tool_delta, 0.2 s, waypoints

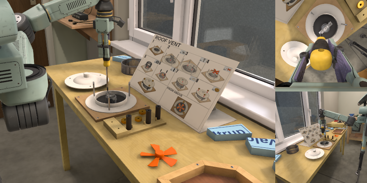R -133 334 1180, 0 100 0, -22 0 -97, 35. Base. Camera 568, 0 40 92, 100 -1 0

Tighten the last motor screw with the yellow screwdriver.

R500501501500500446491 B500500500
